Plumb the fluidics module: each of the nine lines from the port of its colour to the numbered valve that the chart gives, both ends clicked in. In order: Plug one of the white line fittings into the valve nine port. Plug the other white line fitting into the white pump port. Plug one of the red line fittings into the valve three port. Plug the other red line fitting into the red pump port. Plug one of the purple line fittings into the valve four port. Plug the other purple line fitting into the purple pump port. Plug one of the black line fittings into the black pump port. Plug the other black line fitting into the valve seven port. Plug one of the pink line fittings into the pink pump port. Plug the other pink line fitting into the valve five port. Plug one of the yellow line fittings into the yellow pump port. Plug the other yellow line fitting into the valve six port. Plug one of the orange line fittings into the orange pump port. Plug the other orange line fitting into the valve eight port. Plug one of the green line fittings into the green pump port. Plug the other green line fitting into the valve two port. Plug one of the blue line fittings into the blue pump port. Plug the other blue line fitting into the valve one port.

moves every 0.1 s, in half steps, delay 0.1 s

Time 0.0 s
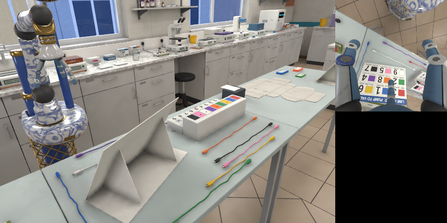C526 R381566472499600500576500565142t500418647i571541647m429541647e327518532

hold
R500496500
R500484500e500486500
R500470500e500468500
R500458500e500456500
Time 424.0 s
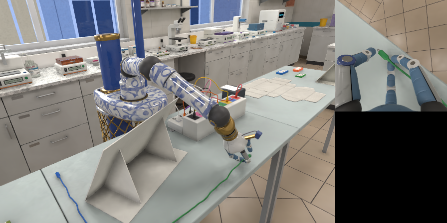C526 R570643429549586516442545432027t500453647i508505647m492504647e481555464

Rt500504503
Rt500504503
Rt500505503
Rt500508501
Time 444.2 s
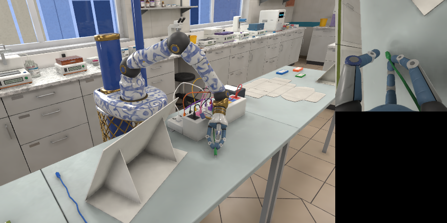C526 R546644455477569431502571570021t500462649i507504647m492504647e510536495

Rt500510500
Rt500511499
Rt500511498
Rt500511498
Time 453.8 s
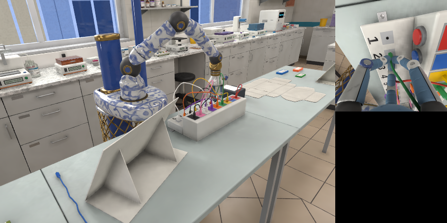C526 R567632564502600494505494400000t500490646i506505647m494504646e512517536

Rm521487484
Rt500515491i479486484m520488484
Rt500505495i490492491m510494491
Rt500486500i511505499m489506499
Rt500473501i526513500m474515501
Rt500472502i529516502m471516502
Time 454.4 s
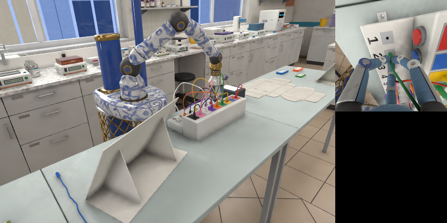C526 R567632564502600494505494400004t500487645i507505645m493504645e512517536

Rt500483501i520511501m477513501
Rm484509500
Ri502501500m488508500
Rm491507500
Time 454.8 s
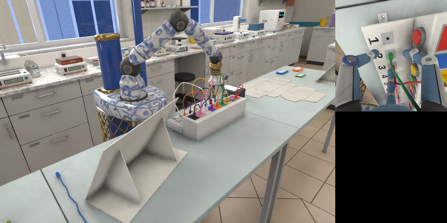C526 R567631564502600495505494400061t500461647i533519647m467518646e512517536

Rm495505500
R500500500m497505500
R499498504m499505501
R498496510m500504501
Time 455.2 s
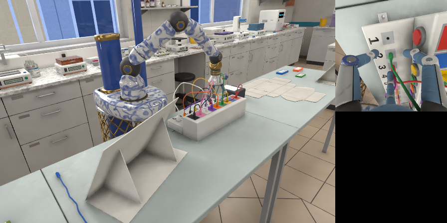C526 R567631564502600495505495400066t500461647i534520647m461520646e512517536

R498482520m501503501
R498464528m504498500
R496434528m505496500e479476502
R497402524m504496500
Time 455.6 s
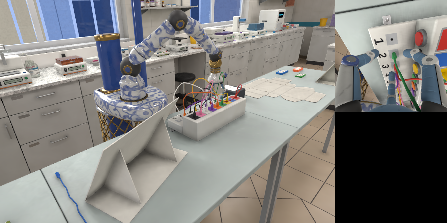C526 R567627568502600494505494400066t500461647i534520647m462524647e510515537

R498368512
R496346501
R490338480500498502500
R482344458500494502500
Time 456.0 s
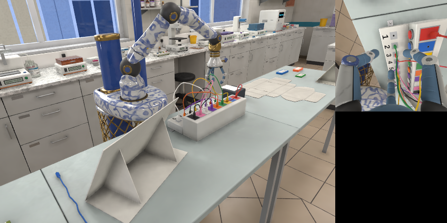C526 R567602571503600494505494400063t500461647i534519647m466520647e500505537

R468368426500492502500e424454470
R456398397500490502500
R442430364500488502500
R433456348499488504500
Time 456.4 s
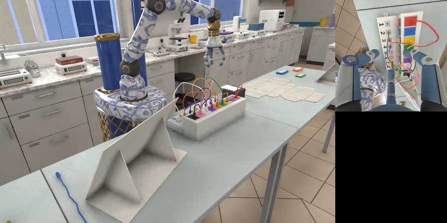C526 R561574557503600495510495401063t500461647i534519647m466520647e484495532

R427474338499488504500
R425482336499488504500
R417486336500488502500
R410488341500488502500
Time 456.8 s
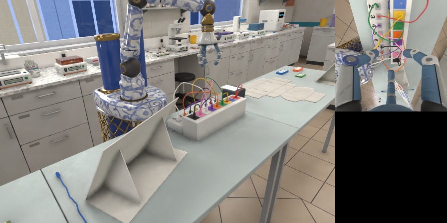C526 R546567524502600496519495402063t500461647i534519647m466520647e464488532

R399490347500488502500
R391492355499488504500
R379494363497488504500
R370496369497488504500
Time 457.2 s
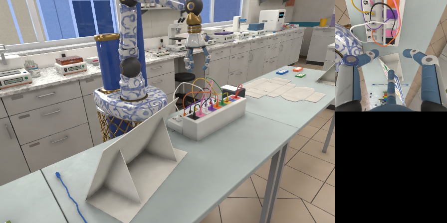C526 R525564493502600497528496404063t500461647i534519647m466520647e454486536

R362498376500488502500
R359500381500488502500
R352504384499488504500
R351508390497488504500
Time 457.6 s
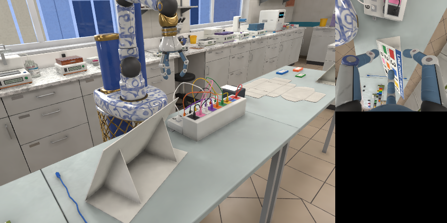C526 R497563468503600498537497407063t500461647i534519647m466520647e451486536

R345512397497488504500
R342516406499486504500
R338522416499486504500
R332528423499488504500
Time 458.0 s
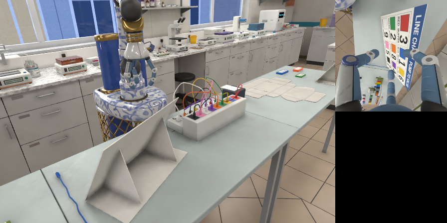C526 R466565447502600498545497411063t500461647i534519647m466520647e449487527

R328532432499488504500
R329536439500488502500
R330544443498488502500e452530423
R331552447497488504500
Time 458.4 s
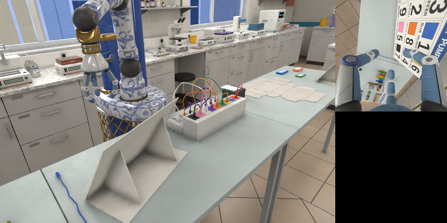C526 R431572433502600499553498416063t500461647i534519647m466520647e445491512

R341570451499488504500
R358592457499488504500
R383620464499490504500
R411642474499490504500
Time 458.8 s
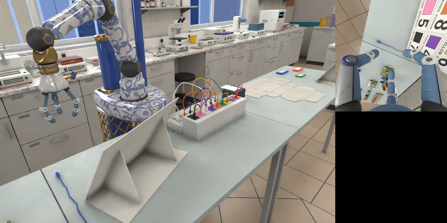C526 R399586423502600499561498421063t500461647i534519647m466520647e432501495

R442662482
R466670489498496502500
R482660496
R492636500
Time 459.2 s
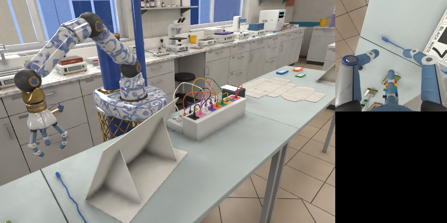C526 R386617419501600500565499424063t500461647i534519647m466520647e421515481

R498600502
R500564502
R500530502
hold
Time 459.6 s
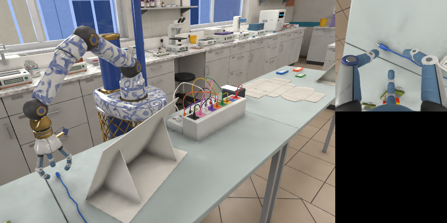C526 R385639419501600499565499424063t500461647i534519647m466520647e417526475

hold
R500500500
Rt500496500i491495500m508495500
Ri493496502m507496502
Ri493496502m507496502
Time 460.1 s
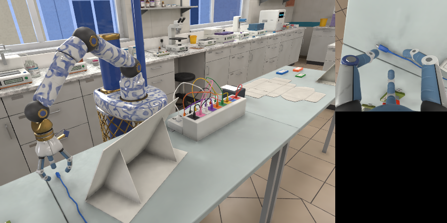C526 R385640419501600499565499424061t500460647i532519647m467519647e417526474

Ri492495501m508495501
Ri490494499m510494500
Ri489494498m511494499
Ri491495498m510494498
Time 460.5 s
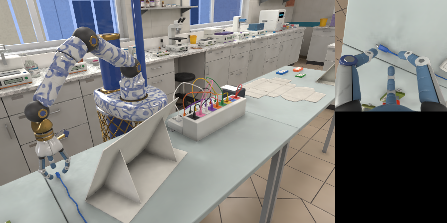C526 R385640419501600499565499424047t500457647i522513648m477513649e417526474

Rm506496498
hold
hold
R501514504
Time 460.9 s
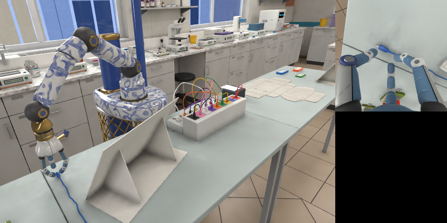C526 R385640419501600499565499424034t500457647i514508647m486508647e417526474

R500528508502498500500
R501528506
R499520504
R500514502
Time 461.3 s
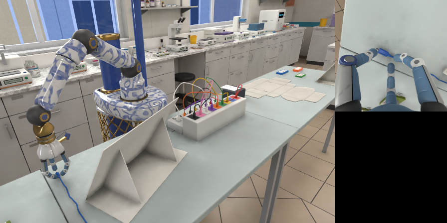C526 R385645420501600500566499425034t500457647i513508646m486508646e417528473

R500512500
R500510500
R500510500
Rt500501499
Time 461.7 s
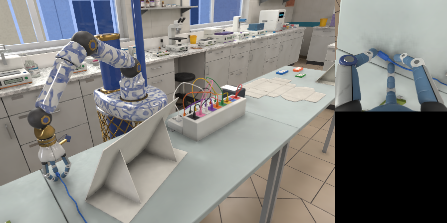C526 R385647421500600500566499425034t500457647i513508646m486508646e416530473

hold
Rt500502499
Rt500502500
hold
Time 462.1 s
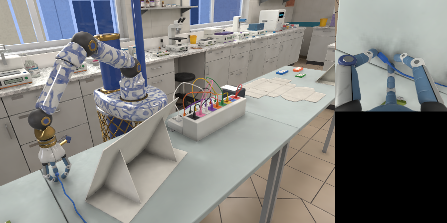C526 R385648421500600500566500425033t500457646i513508646m486508646e416530472

Rt500501501
R500500500500502498500t500500502
R496500497500514498500t500499502
R493502494500524500500
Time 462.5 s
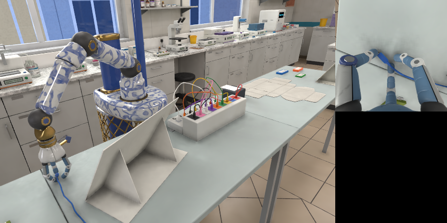C526 R385648421501600500566499424033t500458647i513508646m486508646e416530472

R495502493500520500500t500499500
Rt500499498
Rt500499497
Rt500500499
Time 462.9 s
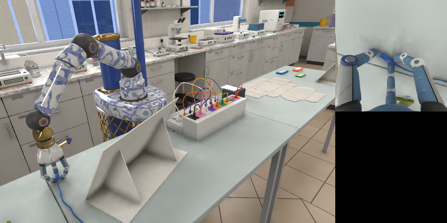C526 R384648420501600500556500417034t500456647i513508646m486508646e416532471

Ri494496500m507496500
Rt500501501
Rm506497500
Ri497499500
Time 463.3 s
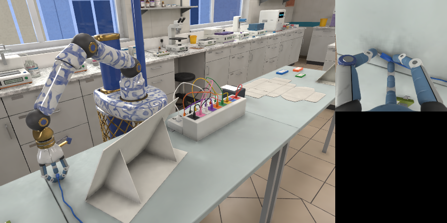C526 R384648420501600500556499417028t500456646i510505647m490505647e416532472

Ri495498499m505498499
Rt500502500i493498498m506497498
Ri492497497m508497497
Rt500503499i491497495m509496495
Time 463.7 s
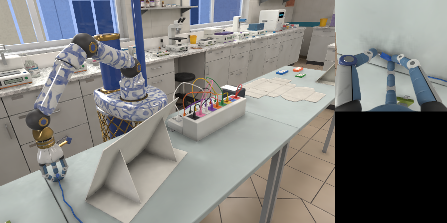C526 R384648420501600500556499417026t500456647i508504648m491504648e416532472

Ri490497494m510496493
Rt500503499m510497494
hold
hold
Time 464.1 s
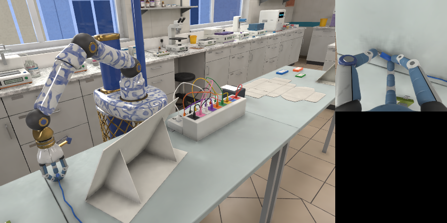C526 R384648420501600500556499417024t500457646i508504647m493503646e416532472

R502500498518500512500t500499501i499500500m501501501
R505498495540500526500i498500499m501502500
R511498488552500537500m502503501
R509496487557500540500i496500498m503502499
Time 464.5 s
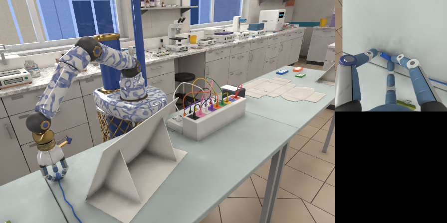C526 R384648420493599513555515418025t500457647i508504647m492504647e423536467

R506492489555500540500m504502499
R506492491552500537500m504500498
R506492493543500531500
R504494499530500522500i500499500m500498499e470672508
